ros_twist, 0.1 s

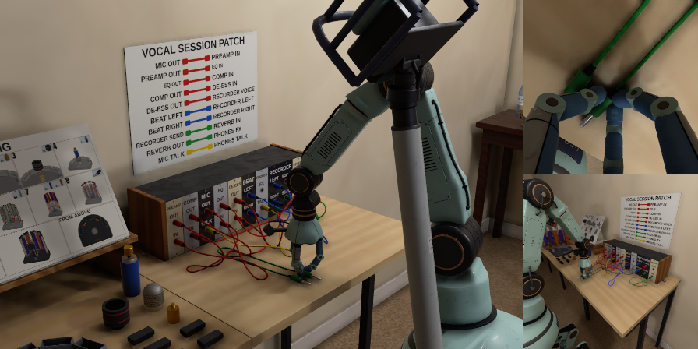R 314 88 14, -1 0 -100, 27 -96 0, 6, tips 0 -14 146, 7 7 144, -4 8 143. Base. Camera -597 1187 782, 65 -68 -33, -72 -69 0

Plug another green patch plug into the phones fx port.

twist: {linear: {x: 0.000, y: 0.000, z: 0.000}, angular: {x: 0.00, y: 0.00, z: 0.00}}
gripper: {position: 0.007}
thumb: {thumb_x: 0.000, thumb_y: 0.009, thumb_z: -0.009}
index: {index_x: 0.001, index_y: -0.010, index_z: 0.000}
middle: {middle_x: 0.000, middle_y: 0.000, middle_z: 0.000}
cmd_vel: {linear: {x: 0.000, y: 0.000}, angular: {z: 0.00}}
